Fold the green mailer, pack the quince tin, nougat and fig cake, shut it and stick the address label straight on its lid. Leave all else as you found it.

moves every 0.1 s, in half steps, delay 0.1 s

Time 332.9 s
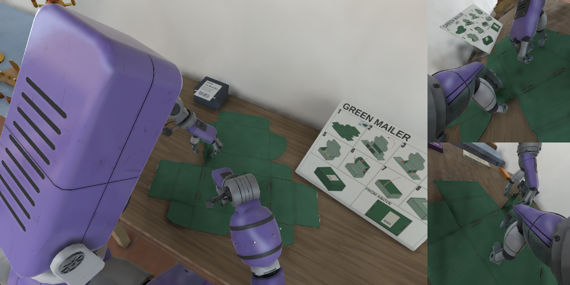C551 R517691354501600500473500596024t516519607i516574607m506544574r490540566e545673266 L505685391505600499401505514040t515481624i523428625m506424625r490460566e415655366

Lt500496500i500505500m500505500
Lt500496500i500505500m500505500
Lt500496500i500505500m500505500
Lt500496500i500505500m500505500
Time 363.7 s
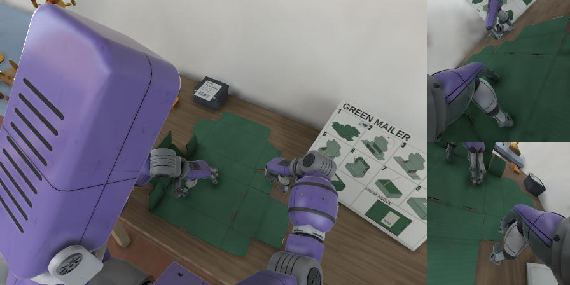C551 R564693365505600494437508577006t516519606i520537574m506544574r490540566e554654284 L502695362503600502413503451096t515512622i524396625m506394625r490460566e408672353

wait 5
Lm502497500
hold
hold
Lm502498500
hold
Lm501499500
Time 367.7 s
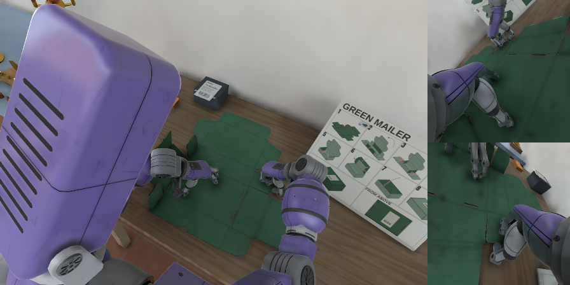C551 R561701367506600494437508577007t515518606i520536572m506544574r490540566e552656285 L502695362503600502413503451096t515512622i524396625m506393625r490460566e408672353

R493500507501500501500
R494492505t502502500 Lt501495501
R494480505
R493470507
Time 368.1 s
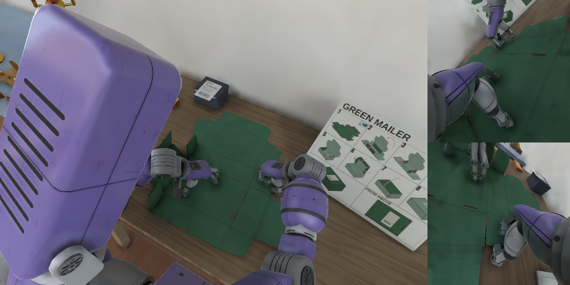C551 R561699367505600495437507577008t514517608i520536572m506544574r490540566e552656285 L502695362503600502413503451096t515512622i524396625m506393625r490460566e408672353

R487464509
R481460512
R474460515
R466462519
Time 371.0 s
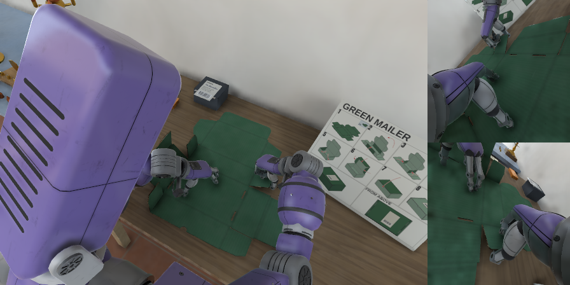C551 R553693372501600500437500578006t516519607i520536572m506544574r490540566e550657286 L502695362503600502413504451096t515513622i524396625m506394626r490460566e408672353

R431464537505500506500
R423486540512500511500e481512514
R430514536513500512500
R439536530513500512500 Lm501506501
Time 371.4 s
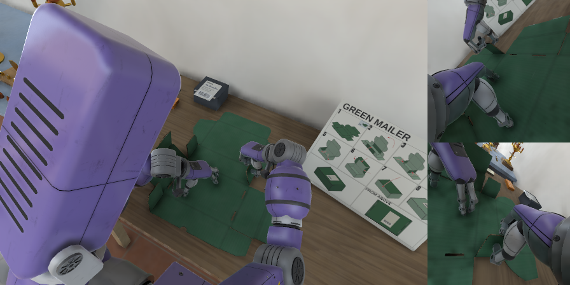C551 R537689380495600507437491577008t515517608i520536572m506545576r490540567e546659290 L502695362503600502413503451096t515512622i524396625m506394626r490460566e408672353

R458550524
R474550515
R488534508501500501500 Lm501507502
hold
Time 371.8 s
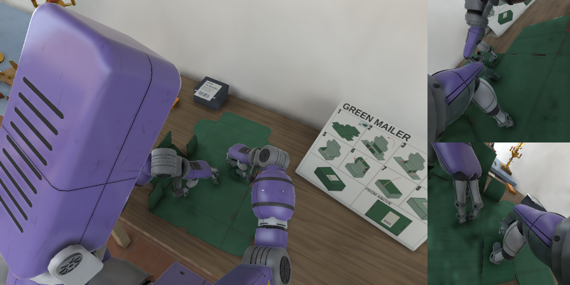C551 R530697383492599511437487577005t516519606i520536572m506544575r490540566e542664290 L502695362502600502413503451096t515512622i524396625m506393625r490460566e408672353

R506488495497500497500 Lt501496501
R512460487493500495500
R518432476491500492500
R518422463489500491500
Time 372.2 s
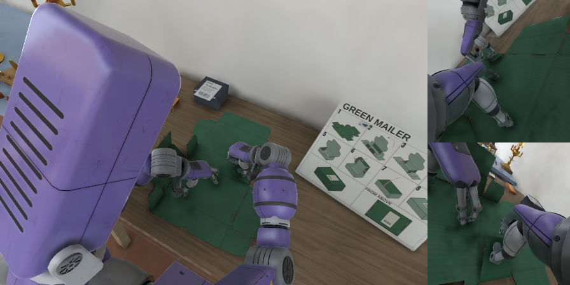C551 R532689380496600507437492577005t516519607i520536572m506544575r490540566e545661290 L502695362503600502413503451096t515512622i524396625m506393625r490460566e408672353

R519430446489500491500
R524450431489498494500
R543482419490492495500
R562506410493488495500
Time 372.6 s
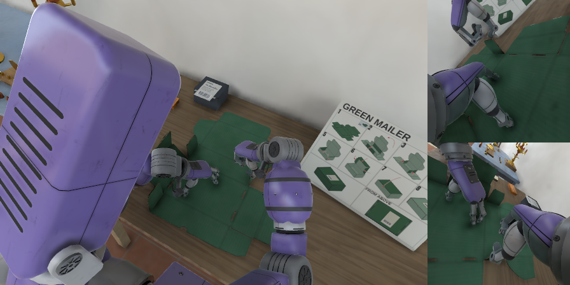C551 R538678365502600500435501576005t516519607i520536572m506544575r490540566e553657281 L502695362503600502413503451096t515512622i524396625m506393625r490460566e408672353

R569518406495488497500
R572520406495488497500
R572522409495488497500 Lt501495501
R572526412495488497500
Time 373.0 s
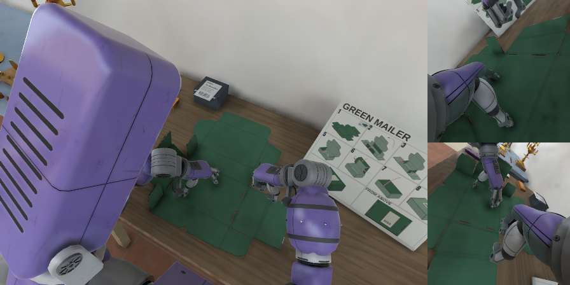C551 R553681344505600497429506570005t516519607i520536572m506544575r490540566e559656263 L502695362503600502413503451096t515512622i524396625m506393625r490460566e408672353

R568540426496492498500 Lm502507503
R564554443497496500500
R553554458
R543544470 Lt500496501
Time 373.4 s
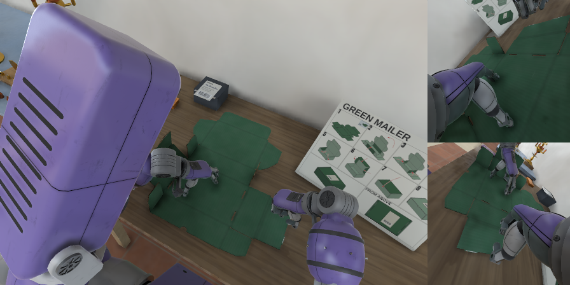C551 R566691330506600496426507567005t516519607i520536572m506544575r490540566e560655251 L502695362503600502413503451096t515512622i524396625m507393626r490460566e408672353

R525526486
hold
Lm501507502
hold
hold
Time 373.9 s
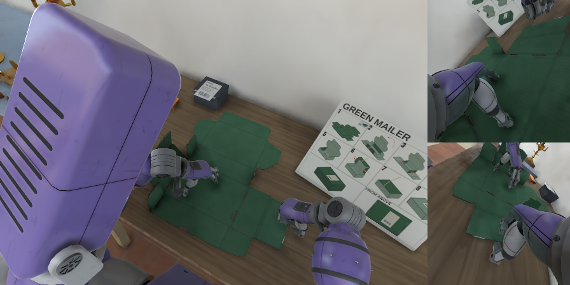C551 R569694328506600496426507567005t516519607i520536572m506544575r490540566e560655250 L502695362503600502413504451096t515513622i524396625m507394626r490460566e408672353

Lt500495501m501507501
hold
hold
Lm501507502
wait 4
R499510501
R497520503
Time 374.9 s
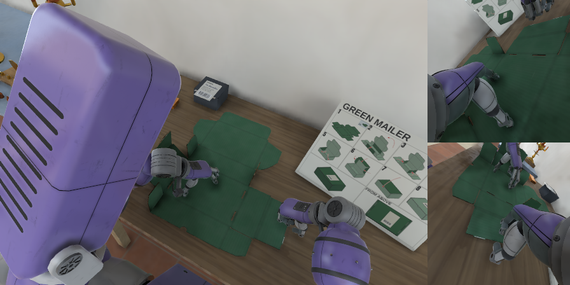C551 R569694328506600496426507567005t516519607i520536572m506544575r490540566e560656250 L502695362503600502413503451096t515512622i524396625m506393625r490460566e408672353

R496524504
R496522504
R496524504
R494524505
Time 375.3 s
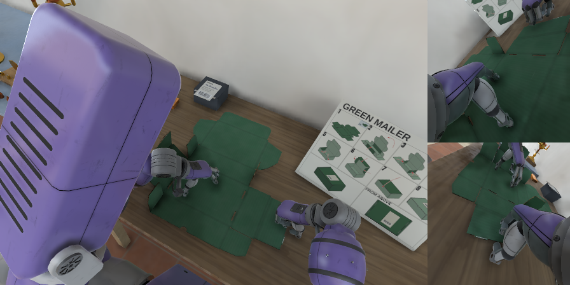C551 R568699329506600496426507567005t516519607i520536572m506544575r490540566e559657250 L502695362503600502413503451096t515512622i524396625m506393625r490460566e408672353

R488514508
R482504510
R487502509
R494500505
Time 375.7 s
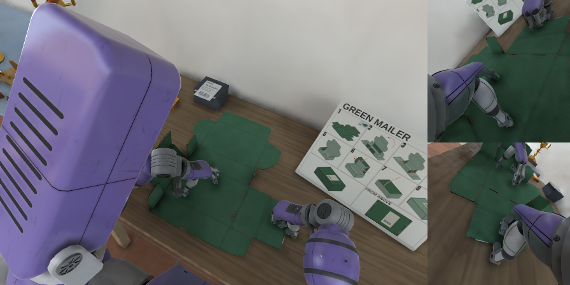C551 R566701330507600496426508567007t516518607i520536572m506544575r490540566e558658251 L502695362502600502413503451096t515512622i524396625m506393625r490460566e408672353

R496492504
R494480505
R493470507
R488464508
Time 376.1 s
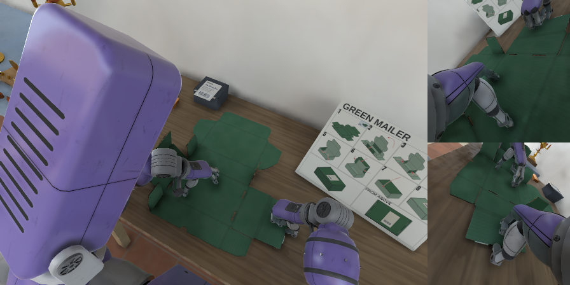C551 R565698330506600496426508567008t516517608i520536572m506544575r490540566e559657251 L502695362503600502413503451096t515512622i524396625m506394625r490460566e408672353

R481460512
R474458515
R468462518t501503498
R462470521
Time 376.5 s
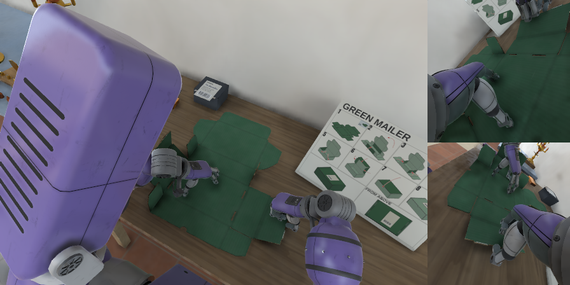C551 R562689332507600496426508567008t515516608i520536572m506544575r490540566e560656253 L502695362502600502413503451096t515512622i524396625m506394625r490460566e408672353

R456476523499500499500 Lm501507503
R453486526495500494500
R453498526491500487500
R455508524490500480500 Lt501496501
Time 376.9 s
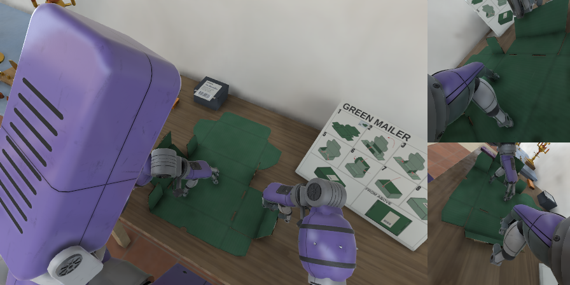C551 R554683336511599493426513566007t516518607i520536572m506544575r490540566e560655259 L502695362503600502413503451096t515512622i524396625m506393626r490460566e408672353

R461516522489502478500
R465522521489502478500
R474522515490502482500 Lm501507502
R485516508494502490500 Lm501508501
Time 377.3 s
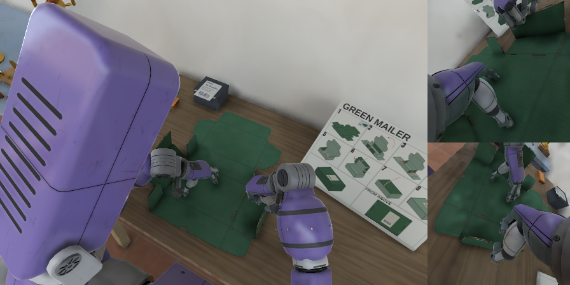C551 R546683340527595485431531565005t517520606i520536572m506544575r490540566e558656267 L502695362503600502413504451096t515512622i524396625m506393626r490460566e408672353

R491494502500500508500
R492472494507500526500
R489470467511506528500
R482484438514514522500
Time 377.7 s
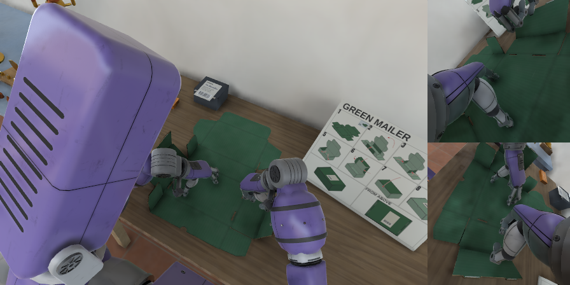C551 R543680339519597486429523567005t516519606i520536572m506544575r490540566e559656263 L502695362503600502413503451096t515512622i524396625m506394625r490460566e408672353

R478500421513518518500
R478512418512518513500
R491536433507512507500
R506560452503506506500
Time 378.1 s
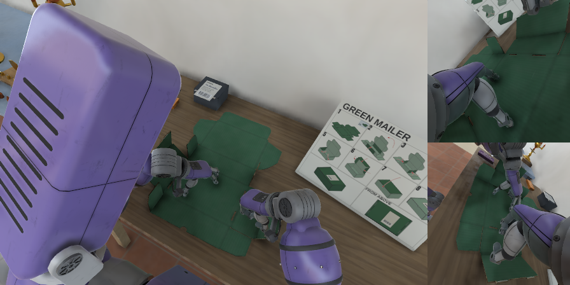C551 R537681322507600494436509577005t516519606i520536572m506544575r490540566e559655237 L502695362503600502413503451096t515512622i524396625m506394625r490460566e408672353

R514564471
R514556480 Lm502507502
R508532491
R504512499
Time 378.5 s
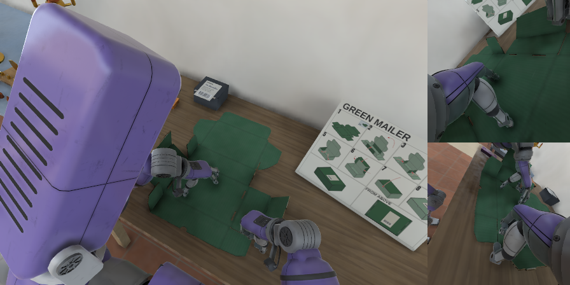C551 R539693316505600495437507578005t516519606i520536572m506544575r490540566e556655229 L502695362503600502413503451096t515512622i524396625m506394625r490460566e408672353

hold
R501502501
hold
hold
Lm501507503
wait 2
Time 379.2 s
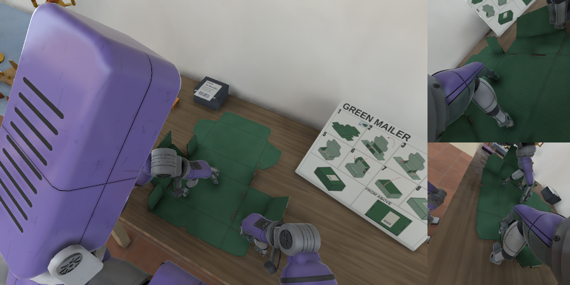C551 R540694316505600495437507578005t516519606i520536572m506544575r490540566e556655229 L502695362503600502413503451096t515512622i524396625m507394625r490460566e408672353

Lm501507502
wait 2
R498510504
R496520504
R496524504
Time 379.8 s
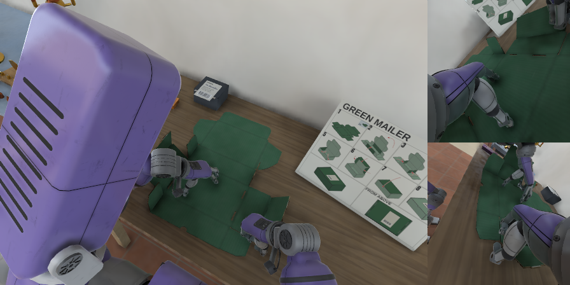C551 R539695316505600495437507578005t516519606i520536572m506544575r490540566e556656229 L502695362503600502413504451096t515512622i524396625m507394626r490460566e408672353

R496526504
R494524505
R493524507
R488516508
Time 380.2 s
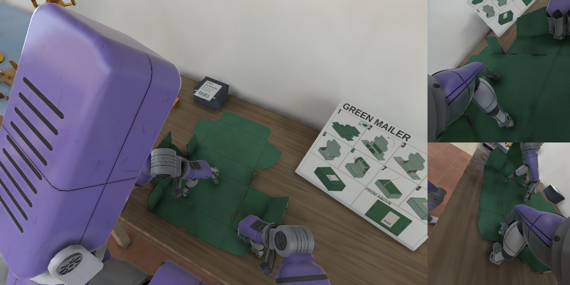C551 R538700317505600495437507578005t516519606i520536572m506544575r490540566e554659230 L502695362503600502413504451096t515512622i524396625m506394626r490460566e408672353

R482506510 Lm501506501
R487504509
R491502505
R493494504 Lt500495501
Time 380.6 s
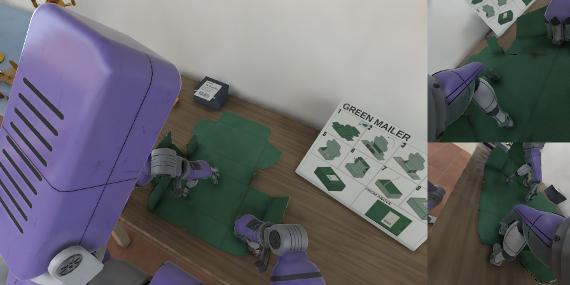C551 R536701318506600495437508578007t515517607i520536572m506544575r490540566e554660231 L502695362502600502413503451096t515512622i524396625m506394625r490460566e408672353

R493482504
R490470506
R485464508
R481460512 Lt501495501
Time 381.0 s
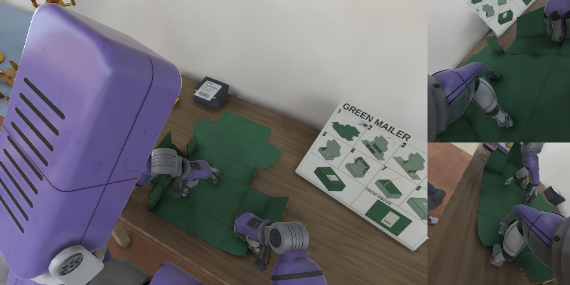C551 R535696318505600495437507577008t515516608i520536572m506544575r490540566e555659232 L502695362502600502413503451096t514512622i524396625m506394625r490460566e408672353

R475458514
R468462518 Lt502495501
R468468518 Lm501507502
R497476503 Lm501507503
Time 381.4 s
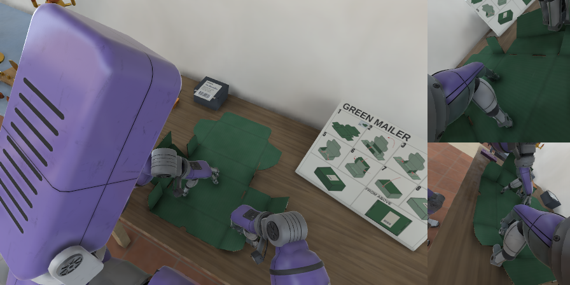C551 R531687320506600495437508578009t515516608i520536572m506544575r490540566e557659238 L502695362502600502413503451096t514512622i524396625m506393625r490460566e408672353

R532492485
R552522478 Lt502495501m501507503
R548548479
R529538488
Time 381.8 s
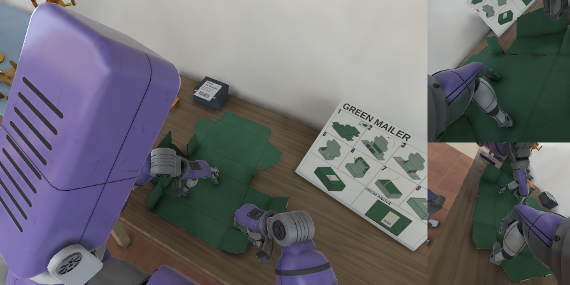C551 R537688317505600495437507578005t516519606i520536572m506544575r490540566e557655231 L502695362503600502413503451096t515512622i524396625m506393625r490460566e408672353

R510512496
hold
Lt503495501
Lm501507502
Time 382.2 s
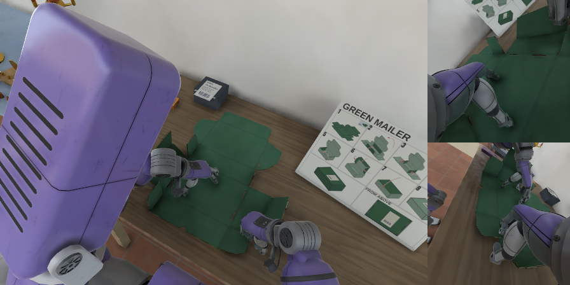C551 R539691316505600495437507578005t516519606i520536572m506544575r490540566e557655230 L502695362503600502413503451096t515512622i524396625m506394626r490460566e408672353

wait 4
Lm501507501
hold
hold
R497534503
R490562506500502500500
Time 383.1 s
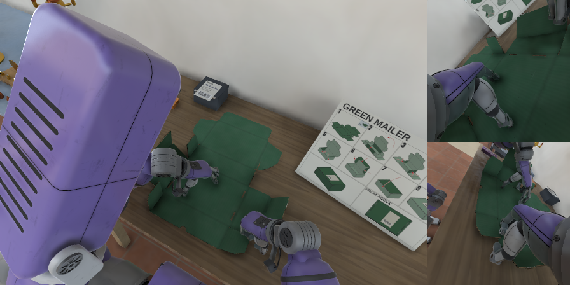C551 R539694316505600495437507578005t516519606i520536572m506544575r490540566e556656230 L502695362502600502413503451096t515512622i524396625m506394625r490460566e408672353

R475550514507502505500e475536499 Lm501507502
R463516525511500509500e477534504
R463484522508500506500
R466462519
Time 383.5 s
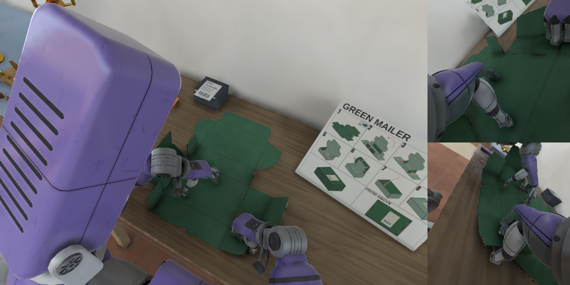C551 R532698320501600500438500578005t516519606i520536572m506544575r490540566e552662231 L502695362502600502413503451096t515512622i524396625m506394625r490460566e408672353

R456450523
R443448532 Lm501507503
R430462538505500506500 Lt503495501
R425486540512500511500
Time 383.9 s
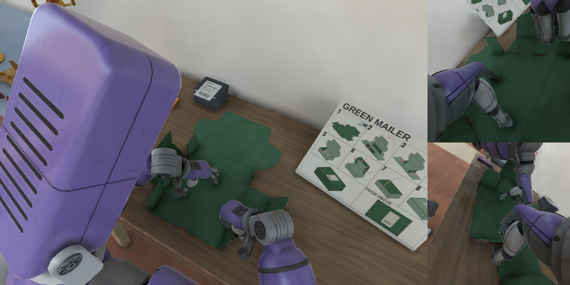C551 R520688327499600502438498578006t516519607i520536572m506544575r490540566e552665241 L502695362503600502413503451096t515512622i524396625m506394625r490460566e408672353

R430512536513500512500
R440534532513500512500m500499499 Lt503496501
R458550524
R474548515
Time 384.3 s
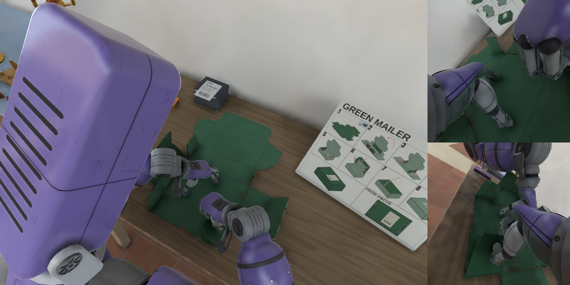C551 R506694334493599510438487578006t516519606i520536572m506544574r490540566e545673244 L502695362503600502413503451096t515512622i524396625m506394626r490460566e408672353

R488532508501500501500 Lt503496501
R498514504
R508490500497500500500
R516464497495500497500e516490518
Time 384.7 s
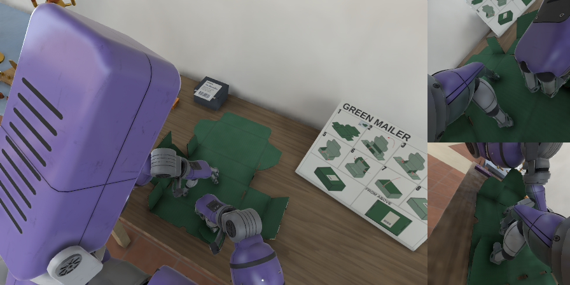C551 R505696334493599510438488578005t516520606i520536572m506544574r490540566e544674245 L502695362503600502413503451096t515512622i524396625m506394626r490460566e408672353

R516446485492492497500e524482521
R506446468490482501500
R488466444490468509500 Lm501506501
R475490423492456518500
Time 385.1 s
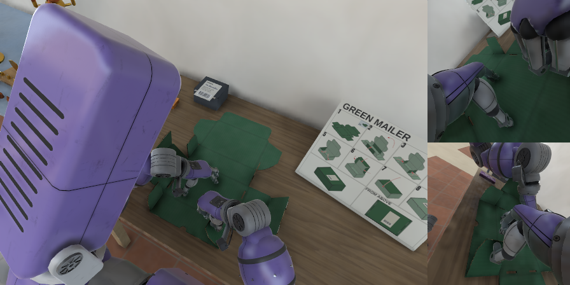C551 R505686327491600503428492569005t516519606i520536572m506544574r490540566e549670247 L502695362503600502413503451096t515512622i524396625m506394626r490460566e408672353

R484504425496458520500
R503510441501466516500 Lm500506502
R521510463504478507500
R531508483506490500500
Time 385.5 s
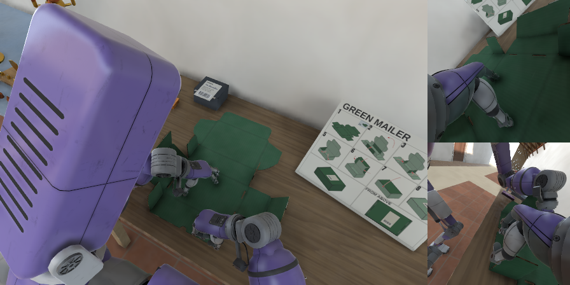C551 R505687313481598500414483549005t516519606i520536572m506544574r490540566e551665236 L502695362502600502413503452096t515512622i524396625m506394625r490460566e408672353

R523506496 Lt504496501
R508504500500498500500 Lm501506502
hold
hold
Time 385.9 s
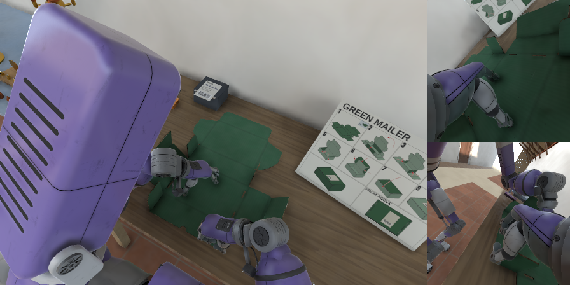C551 R507687313481598501413483547005t516519606i520536572m506544574r490540566e551664235 L502695362502600502413503452096t515512622i524396625m506394625r490460566e408672353

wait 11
Lm501506503
hold
hold
hold
hold
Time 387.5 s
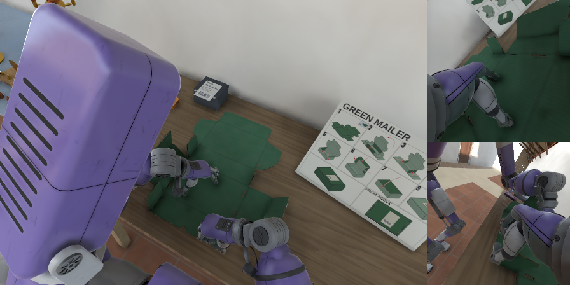C551 R507687313481598501413483547005t516519606i520536572m506544574r490540566e551664235 L502695362503600502413503452096t515512622i524396625m506394626r490460566e408672353

hold
Lm501505501
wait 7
R510506518501500499500
R517512531
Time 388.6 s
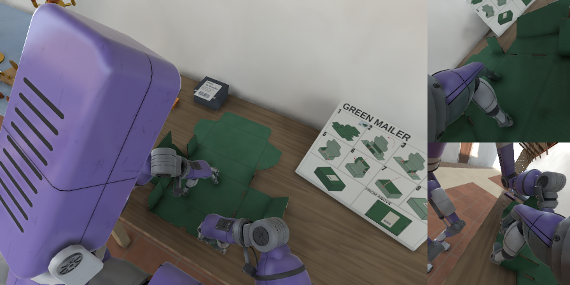C551 R508688314481598501413483547005t516519606i520536572m506544574r490540566e551665236 L502695362502600502413503451096t515512622i524396625m506394625r490460566e408672353

R514502528504500499500
R511488522507500496500
R513480523510500494500
R515478529510500494500
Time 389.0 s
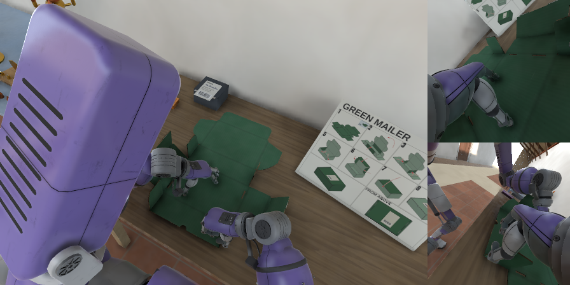C551 R510686319484599505413483547005t520519606i520536572m506544574r490540566e552665239 L502695362502600502413503451096t516511622i524396625m506393625r490460566e408672353

R520478538
R524478545503498500500
R527482551
R527492554
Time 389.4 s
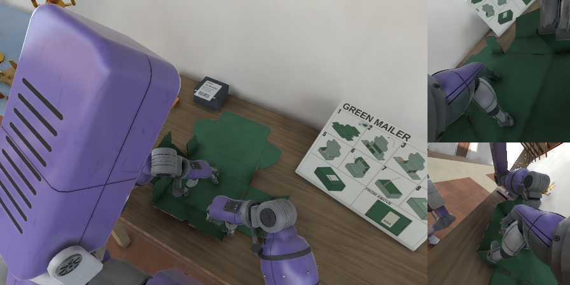C551 R515680327486599508413484546005t522520606i520536572m506544574r490540566e554664248 L502695362502600502413503451096t516510622i524396625m506392625r490460566e408672353

R527502554 Lm501507502
R527512551 Lm502508502
R524520545
R519524537
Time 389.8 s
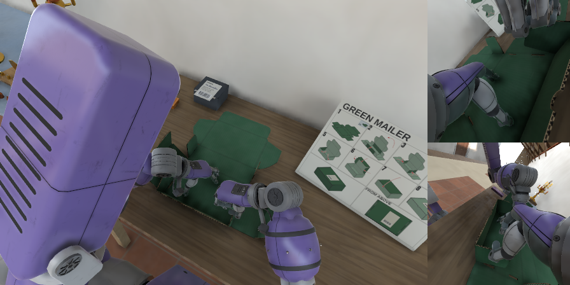C551 R520679337486599508413484546003t517521606i520536572m506544574r490540566e554664258 L502695362502600502413503451096t516510622i524396625m506392625r490460566e408672353

R514526528
R510524520 Lm502509502
R508520512
R505518509
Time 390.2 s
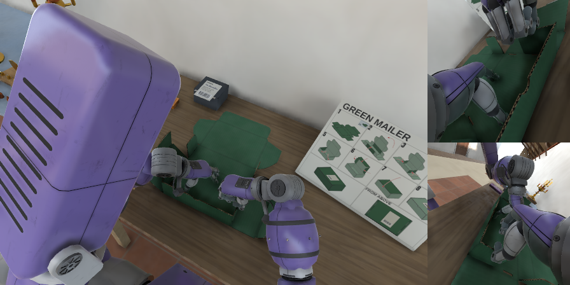C551 R522682342486599508412484545003t515521606i520536572m506544574r490540566e553664262 L502695362502600502413503451096t516510622i524396625m506393625r490460566e408672353

R503516506
hold
Lm502510502
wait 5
Lm502511502
hold
hold
hold
L503498500491502514500
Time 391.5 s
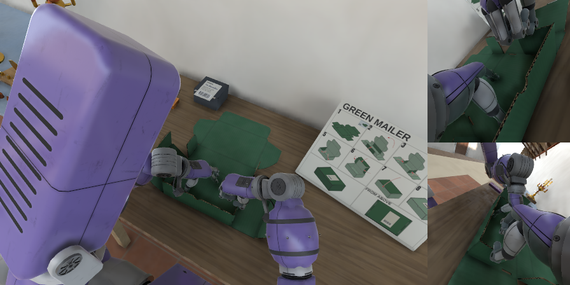C551 R522682342487599508412484546003t517521606i520536572m506544574r490540566e553664263 L502695362502600502413503451096t516510622i524396625m506393625r490460566e408672353

L505472503484502525500m502512502
L507448505478502536500t499501501e577448541
L503434497475500544500t497503500m499496499e590434541
L491440481473498545500m498491498e577430536
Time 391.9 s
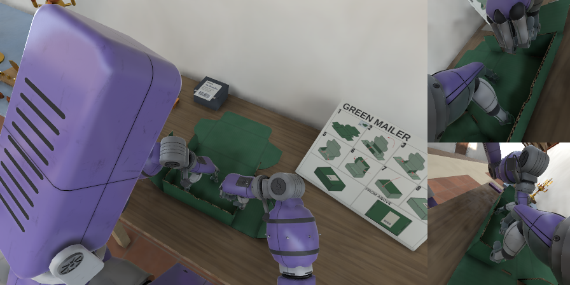C551 R523682342487599508412484546003t517522606i520536572m506544574r490540566e553664263 L502688362482598490414479453094t518509623i524396625m508404627r490460566e423662360

L479458468476494540500t498502499m498491498e548438530
L471488459484490527500t499502500m499495499e514458522
L473512457491490516500e491476516
L483530472495494507500m500499500e484486512
